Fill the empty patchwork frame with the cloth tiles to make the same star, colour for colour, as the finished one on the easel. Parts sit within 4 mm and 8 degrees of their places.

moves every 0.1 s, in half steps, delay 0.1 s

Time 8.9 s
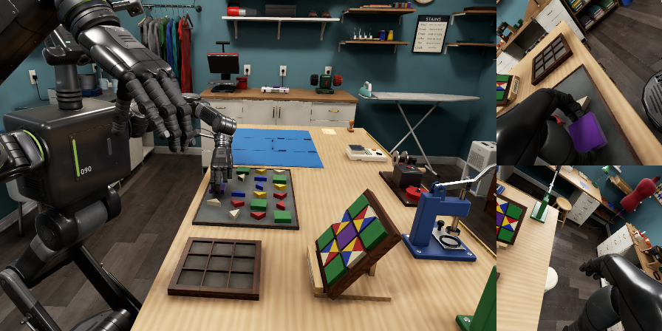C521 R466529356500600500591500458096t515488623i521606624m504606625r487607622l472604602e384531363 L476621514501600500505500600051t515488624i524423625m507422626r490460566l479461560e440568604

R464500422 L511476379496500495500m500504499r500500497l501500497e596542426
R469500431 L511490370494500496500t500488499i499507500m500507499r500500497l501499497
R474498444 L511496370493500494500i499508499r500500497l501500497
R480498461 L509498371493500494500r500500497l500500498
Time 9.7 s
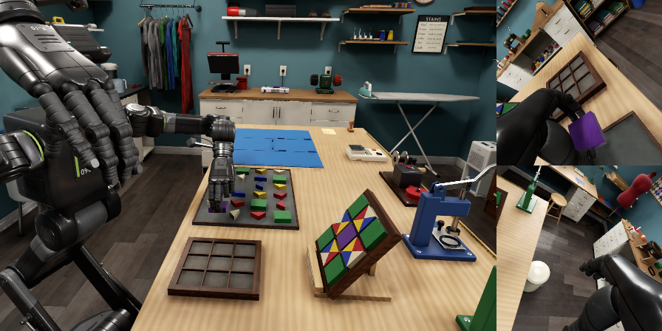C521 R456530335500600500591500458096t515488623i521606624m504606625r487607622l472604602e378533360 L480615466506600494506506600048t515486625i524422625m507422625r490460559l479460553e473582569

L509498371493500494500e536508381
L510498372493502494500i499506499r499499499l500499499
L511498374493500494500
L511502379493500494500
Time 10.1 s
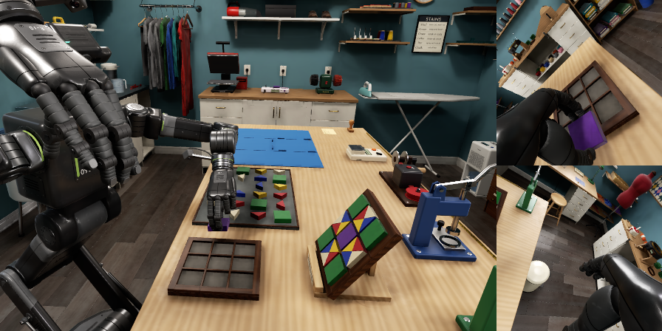C521 R456530335500600500591500458096t515488623i521606624m504606625r487607622l472604602e378533359 L482615441509599490507509599048t515486624i524422625m507422625r490459557l479459552e480584546

L509504388r500498499l500499499
L507514418496502495500
L505522449
L504520480497500497500
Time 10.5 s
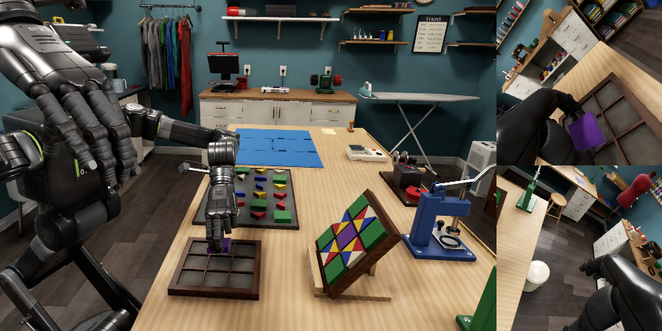C521 R456530334500600500591500458096t515488623i521606624m504606625r487607622l472604602e378533359 L484616419511599487508512599048t515486624i524422625m507422625r490457556l478458551e481586526

hold
hold
hold
hold
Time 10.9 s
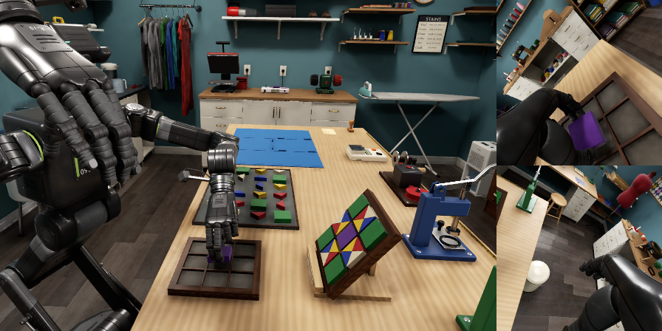C521 R456530335500600500591500458096t515488623i521606624m504606625r487607622l472604602e378533359 L485619416512598486508513599048t515486624i524422625m507422625r490457556l478458551e480587524

hold
hold
R498494505 L501498506
hold
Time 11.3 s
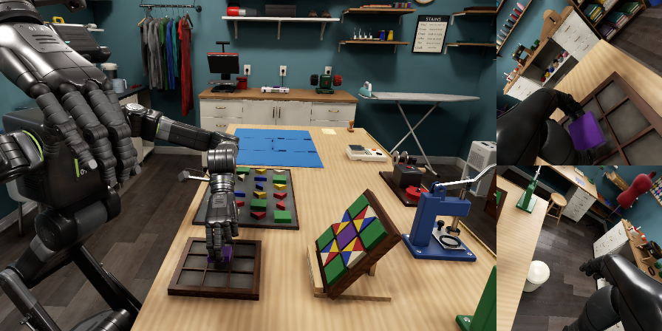C521 R456530335500600500591500458096t515488623i521606624m504606625r487607622l472604602e378533359 L485619416512598486508513599048t515486624i524422625m507422625r490457556l478458551e480587524

hold
hold
hold
L497506503499498498500
L495514504
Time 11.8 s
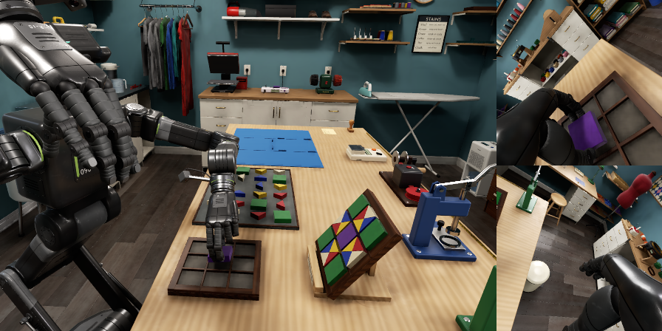C521 R456529335500600500591500458096t515488623i521606624m504606625r487607622l472604602e378533360 L485619417512598486508513599048t515486624i524422625m507422625r490457556l478458551e480587524

L495518504499498498500
L499514503
L499510503
L500506504
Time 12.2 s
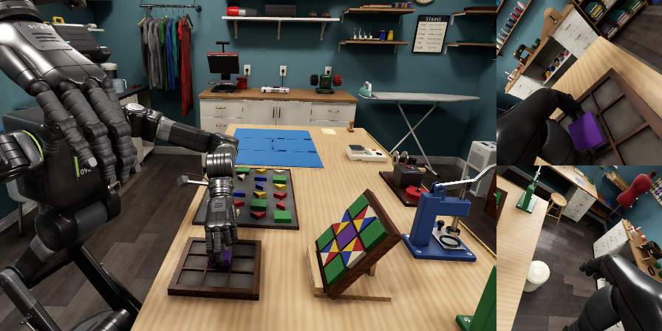C521 R456529335500600500591500458096t515488623i521606624m504606625r487607622l472604602e378533360 L485622417514598486507513599048t515486624i524422625m507422625r490457556l478458551e480589525

L498500505
L495498509t502488498
L493498510
L494498507503500501500
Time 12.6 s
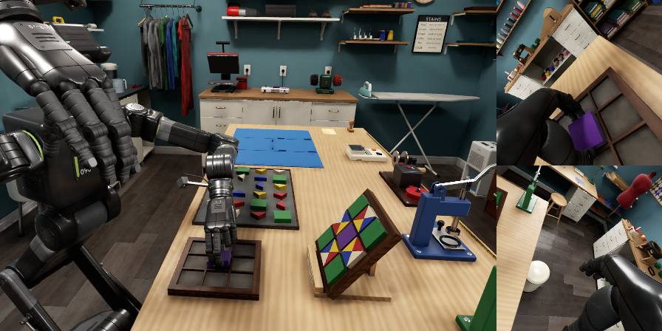C521 R456529335500600500591500458096t515488623i521606624m504606625r487607622l472604602e378533360 L484623418514598486507513599048t516486624i524422625m507422625r490457556l478458551e480590525

L499500503510500507500
L501504497515500513500
L505506496519500518500
L506506493519500518500t501491499i500505500m499505499
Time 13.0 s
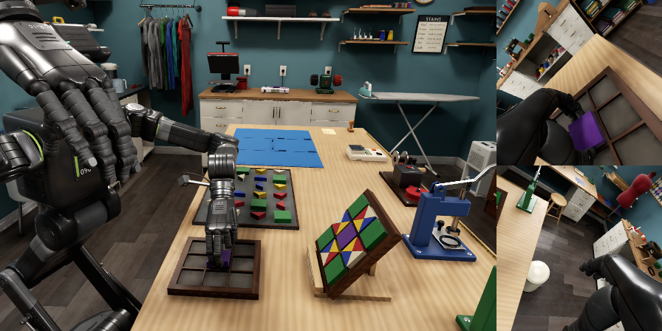C521 R456529335500600500591500458096t515488623i521606624m504606625r487607622l472604602e378533360 L484624418508599492506507600048t516486624i524422625m507422625r490457556l478458551e480589523

L505500496514500511500t500497500i500501500m500502500
L500498500t500501500i500499500m500499500e500488487
Li500498500m500498500
Lt500501500i500498500m500498500
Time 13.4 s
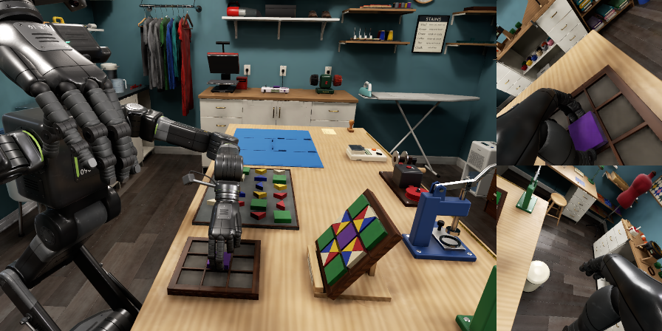C521 R456529335500600500591500458096t515488623i521606624m504606625r487607622l472604602e378533360 L485624417502600500506500600051t516487624i524421625m507421626r490457556l478458551e480586518

Lt500502500i500497500m500497500
Lt500503500i500497500m500497500
Lm500497500r500501502l500501501
Lt499501500r500502506l501502505
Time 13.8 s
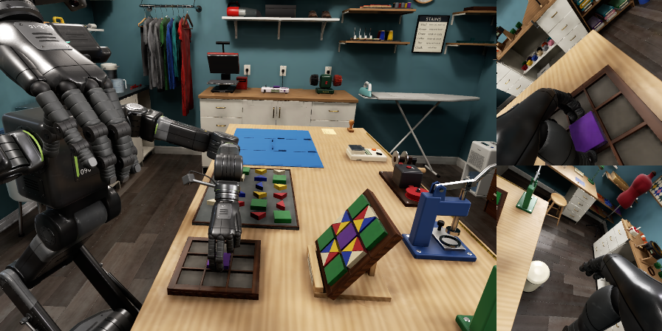C521 R456529335500600500591500458096t515488623i521606624m504606625r487607622l472604602e378533360 L485624417502600500506500600057t516490624i524418625m507418626r490457556l478458551e480586518

Li500499500r500501504l500502504
Lr500503504l501502504
Lr500502504l501502503
Ll501501503
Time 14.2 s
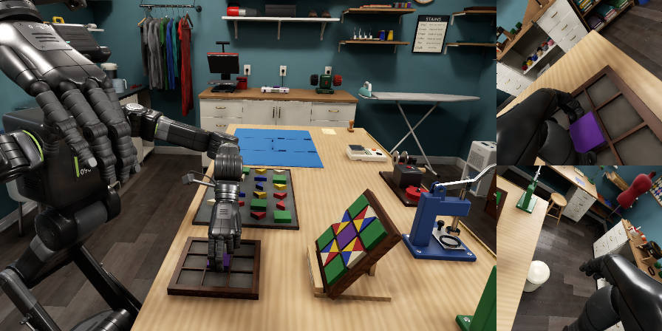C521 R456529335500600500591500458096t515488623i521606624m504606625r487607622l472604602e378533360 L484624417502600500506500600058t515490624i524417625m507417626r490460562l478461556e480586518

hold
Lr500499502l500500501
Ll500500501
L503488507t500504500i500495500m500495500
L508470514l500499501
L527462536500498500500
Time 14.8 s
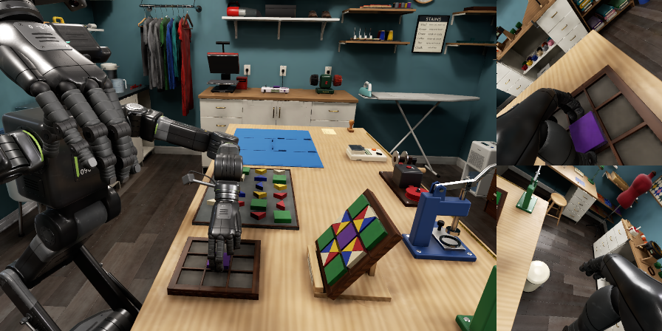C521 R456529335500600500591500458096t515488623i521606624m504606625r487607622l472604602e378533360 L485624417502600500506500600060t515491624i524416625m507415626r490460565l479462559e480586518

L551466569t500502500
L575480598501496502500
L586490612
L589498618499496503500e500496588
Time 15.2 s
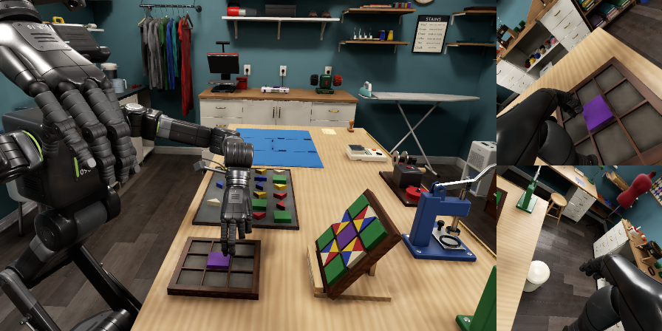C521 R456529335500600500591500458096t515488623i521606624m504606625r487607622l472604602e378533360 L493618428502600500505500600067t515495624i524412625m507412626r490460566l478461559e482584527

L589498618500496500500
L590496615500496500500
L589496613
L587498614501496502500
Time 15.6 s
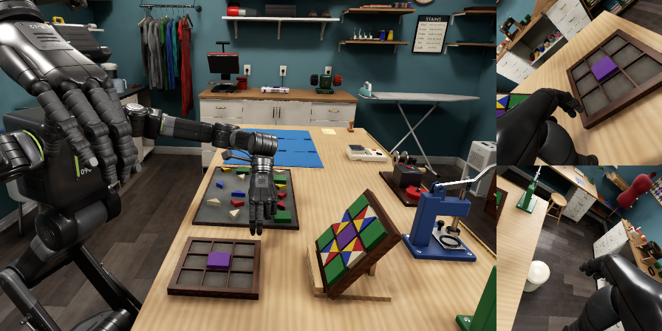C521 R456529335500600500591500458096t515488623i521606624m504606625r487607622l472604602e378533360 L510618450501600500502500600068t515495624i524412625m507412626r490460566l478461559e481583543

L586498612
L572504597
L552512571500498500500e496496520
L529514540
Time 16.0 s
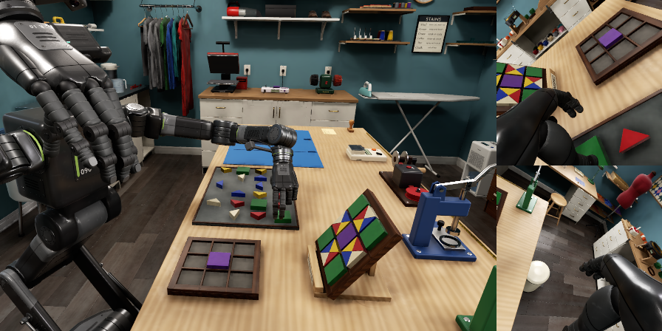C521 R456529335500600500591500458096t515488623i521606624m504606625r487607622l472604602e378533360 L526618471500600500500500600068t515495624i524412625m507412626r490460566l478461559e479583552

L513508518
hold
hold
hold
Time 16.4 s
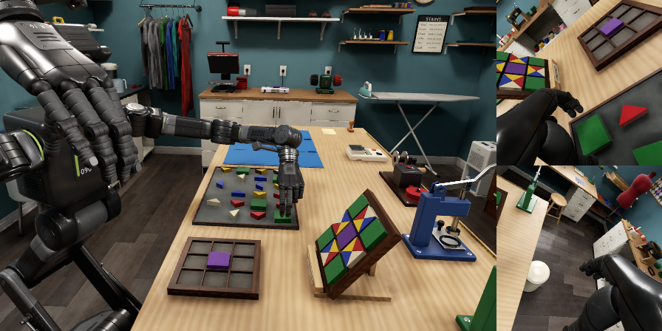C521 R456529335500600500591500458096t515488623i521606624m504606625r487607622l472604602e378533360 L530621476500600500500500600068t515495624i524412625m507412626r490460566l478461559e479583553

hold
hold
L497496499
hold
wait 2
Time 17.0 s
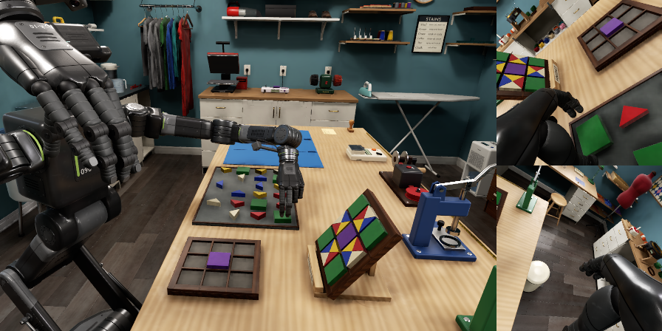C521 R456529335500600500591500458096t515488623i521606624m504606625r487607622l472604602e378533360 L530620475500600500500500600068t515495624i524412625m507412626r490460566l478461559e479583553

L496514500
L496528500500502500500
L496534500
L498524501t500499500
L498514501t500494500i500502500m500503499
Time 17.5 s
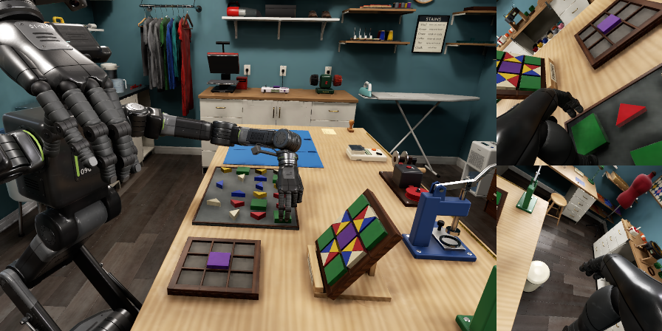C521 R456529335500600500591500458096t515488623i521606624m504606625r487607622l472604602e378533360 L530624475500600500500500600068t515495624i524412625m507412626r490460566l478461559e478585553

L498508501t500497500m500502500
Lt500495500i500505500m500505500
Lt500495500i500505500m500505500
L499498503i500505500m500505500
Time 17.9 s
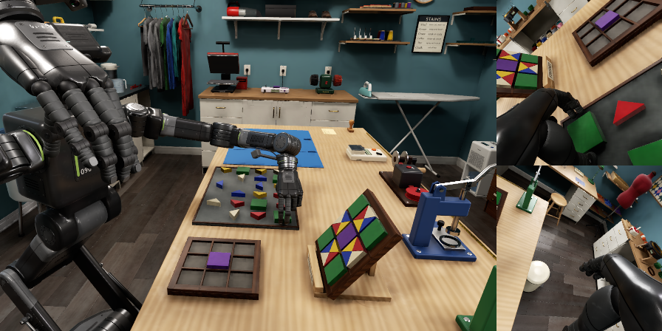C521 R456529335500600500591500458096t515488623i521606624m504606625r487607622l472604602e378533360 L530627475500600500500500600061t515491624i524415625m507415625r490460566l478461559e478586553

Lt500496500i500505500m500505500
Lt500496500i500505500m500505500
Lt500501500i500505500m500505500
Lt500498500i500501500m500501500
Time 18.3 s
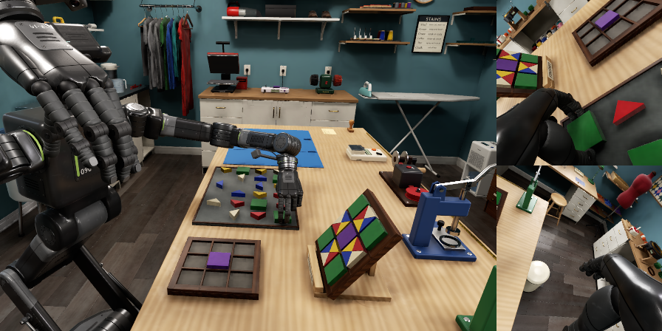C521 R456529335500600500591500458096t515488623i521606624m504606625r487607622l472604602e378533360 L530627475500600500500500600051t515487624i524421625m507421625r490460566l478461559e478586553

Lt500492499i499501499m500502499r500500499l501500499
Lt501486499i499503500m500503499r500500497l501500497
Li499505500m500504499
L498496501i500507500m499507499r500500497l501500497
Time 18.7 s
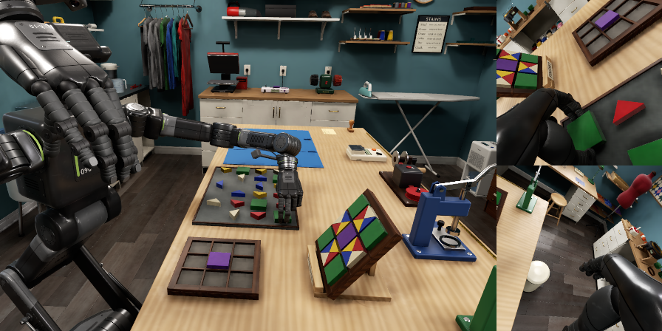C521 R456529335500600500591500458096t515488623i521606624m504606625r487607622l472604602e378533360 L530627475500600500500500600049t515485624i523421625m507421625r490460564l479461558e478586553

L498490501r500500497
L497472499i500507499l500500498
L493454490499500498500t500488499m500506499r500500497l500500498
L479442459497500497500
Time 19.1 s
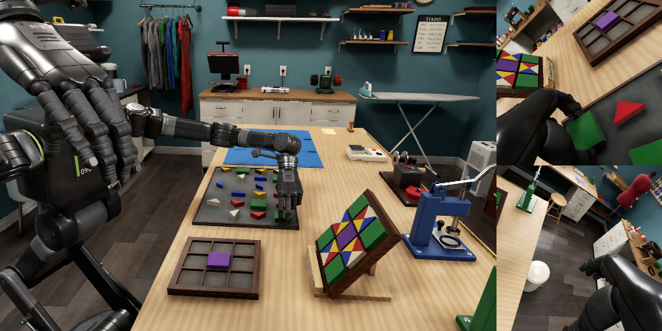C521 R456529335500600500591500458096t515488623i521606624m504606625r487607622l472604602e378533360 L530625475500600500500500600048t515485625i524422626m506422625r490460561l479461555e478585553

L463446424496502495500t500487498r500499497l500499498
L451460393496504495500e514486450
L445476380495504494500e514492439
L443492374493502494500r499499499l500499499e511500431
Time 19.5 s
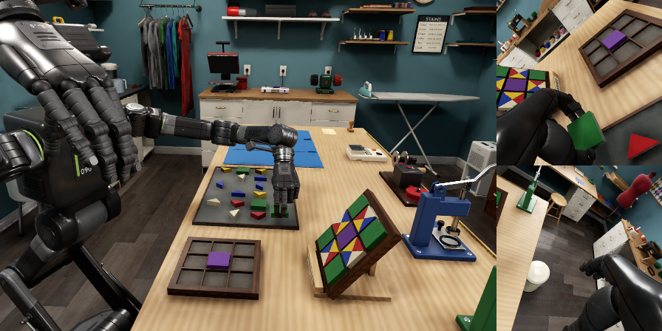C521 R456529335500600500591500458096t515488623i521606624m504606625r487607622l472604602e378533360 L525616463503600498502502600048t515485624i524422625m506422625r490459558l479460553e480582548

L440496373492502493500e506504427
L440498373492504493500e503504420
L441498375492504493500r500499499l500499499e501504414
L444498376490504493500e496502409
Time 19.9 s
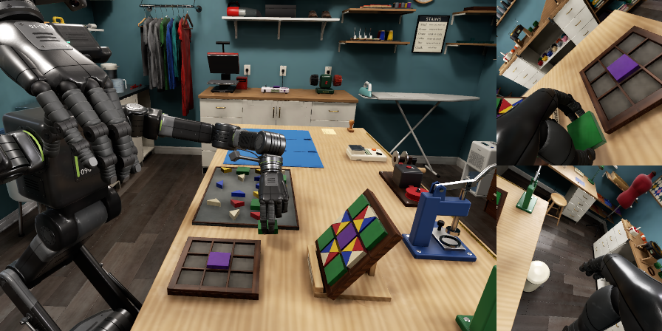C521 R456529335500600500591500458096t515488623i521606624m504606625r487607622l472604602e378533360 L514615438507600494504506600048t515485624i524422625m506422625r490459557l478459552e482582534

L444498376491502495500
L445498380493502494500
L448502390493502494500
L460512417495502494500
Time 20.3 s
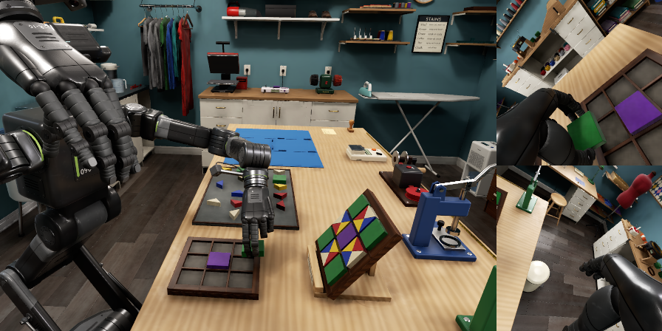C521 R456529335500600500591500458096t515488623i521606624m504606625r487607622l472604602e378533360 L504615414510599489506510599048t515485624i524422625m506422625r490458556l478458551e480582516

L474522448496502495500
L488518479
L496508495
hold
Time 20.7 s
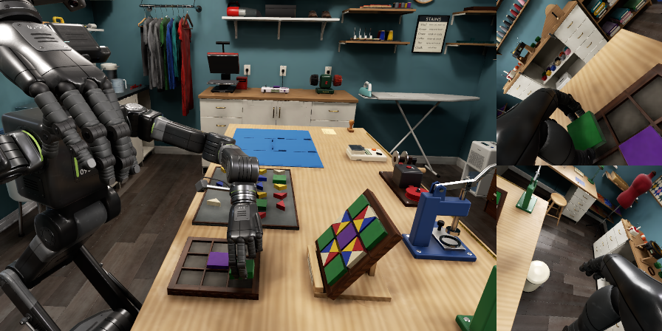C521 R456530335500600500591500458096t515488623i521606624m504606625r487607622l472604602e378533360 L498619401512598487508512599048t515485624i524422625m506422625r490458556l478458551e477584506

Lt502488498r500499500
hold
hold
hold
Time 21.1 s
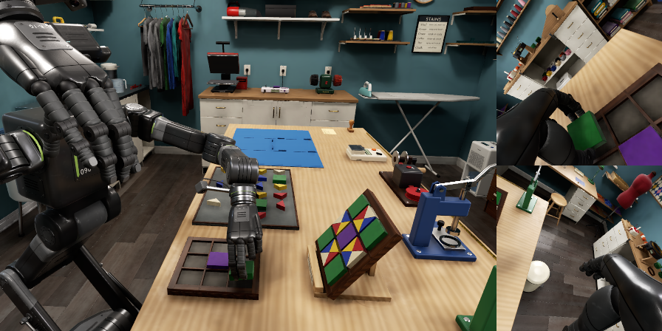C521 R456529335500600500591500458096t515488623i521606624m504606625r487607622l472604602e378533360 L498619401513598487508512599048t515486624i524422625m506422625r490457556l478458551e477584506

hold
hold
L498506505
L499516507500502500500
L499520507
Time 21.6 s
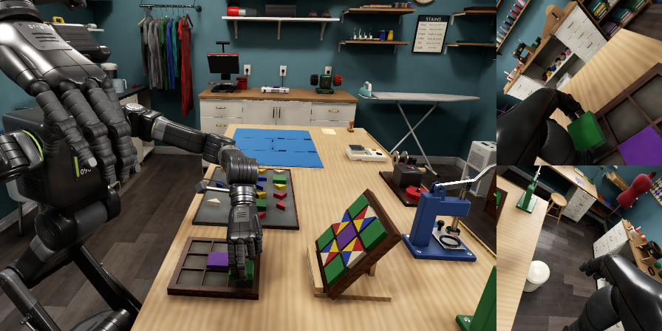C521 R456529335500600500591500458096t515488623i521606624m504606625r487607622l472604602e378533360 L498620401513598487508512599048t516486624i524422625m506422625r490457556l478458551e477584506

L500516504
L499508503t500488499
L499504503
L495500504
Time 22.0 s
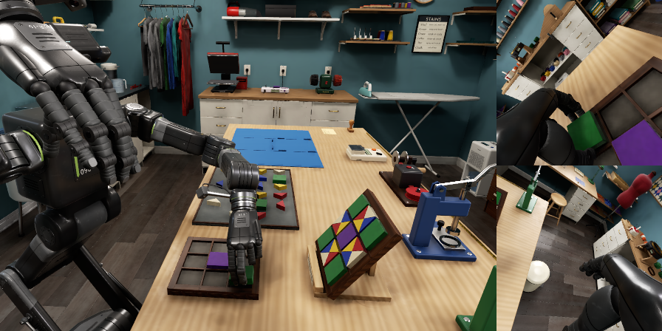C521 R456529335500600500591500458096t515488623i521606624m504606625r487607622l472604602e378533360 L498623402512598487508512599048t515486624i524422625m506422625r490457556l478458551e477586507

L493500508
L493498510
L495498509501500502500
L500500504508500507500
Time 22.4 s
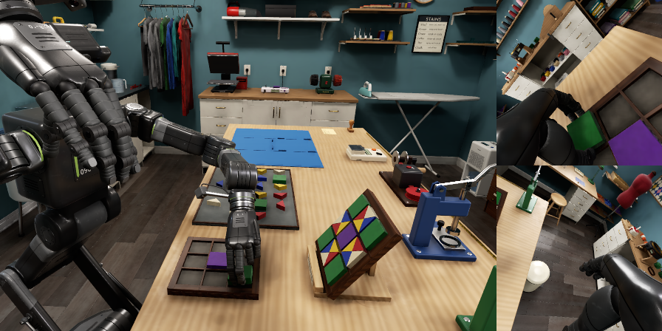C521 R456529335500600500591500458096t515488623i521606624m504606625r487607622l472604602e378533360 L497623403512598486508513599048t515485624i524422625m506422625r490457556l478458551e477587508

L502504499515500513500
L505504496521500517500
L505504496521500517500t500491499i499505500m500505499
L504502498514500511500t500497500i500502500m500502500
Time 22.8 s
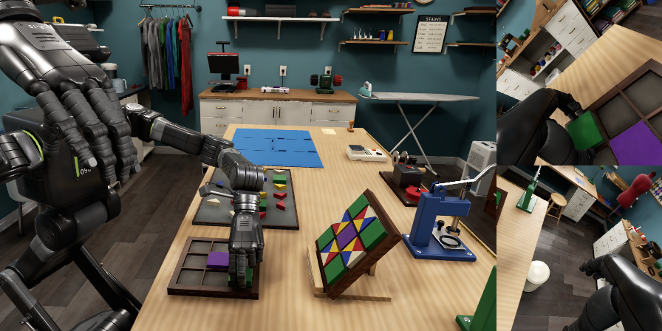C521 R456529335500600500591500458096t515488623i521606624m504606625r487607622l472604602e378533360 L498624402504600496508503600048t515485624i524421625m506422626r490457556l478458551e476585503

L500498500t500501500i500499500m500499500
Lt500501500i500498500m500498500
Lt500501500i500498500m500498500
Lt500502500i500497500m500498500
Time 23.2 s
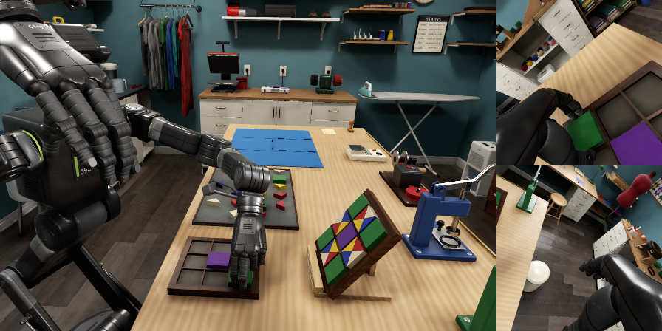C521 R456529335500600500591500458096t515488623i521606624m504606625r487607622l472604602e378533360 L498625402500600501508499600052t515487624i524420626m506420626r490457556l478458551e474583498

Lt500503500i500497500m500497500
Lr500501502l500501501
Lr500500504l501502505
Lr500501503l500501503
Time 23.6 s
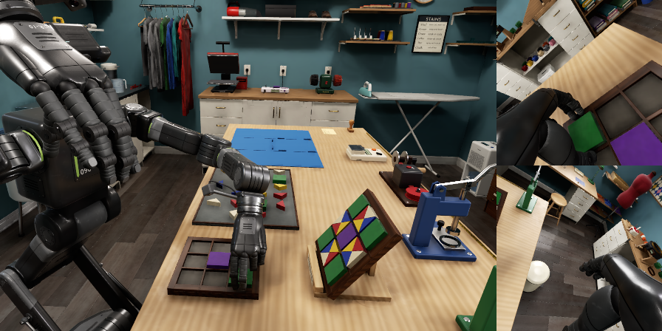C521 R456529335500600500591500458096t515488623i521606624m504606625r487607622l472604602e378533360 L498625402501600501508499600058t515490624i524417626m506417626r490458557l478459552e474583498

Lr500502506l501501505
Ll501501504
Lr500501505
Lr500500502l500500502
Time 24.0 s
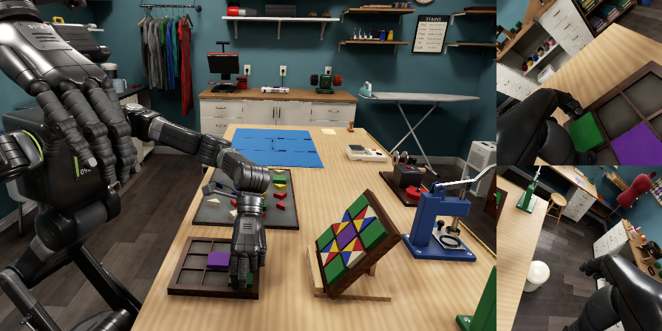C521 R456529335500600500591500458096t515488623i521606624m504606625r487607622l472604602e378533360 L498625402501600500508499600058t515490624i524417626m506417626r490460564l479461558e474583498

Lr500500502
Lr500500501l500500501
L499488507t500505500i500495500m500495500
L500472515
L505462540500502500500e518482536
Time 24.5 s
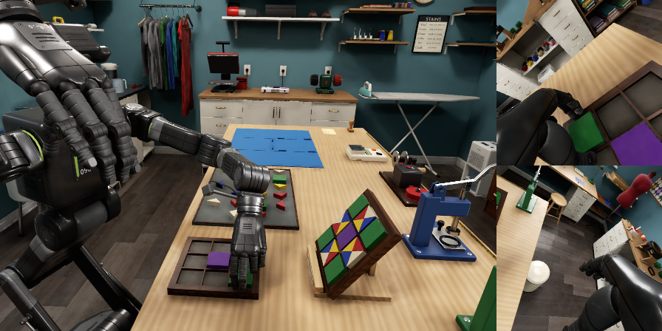C521 R456529335500600500591500458096t515488623i521606624m504606625r487607622l472604602e378533360 L498624402500600501508499600060t515491624i524415626m506415626r490460566l479461559e475583498

L511464576e530490572
L517478611e534502603
L520488631498502501500e529512623
L521494638
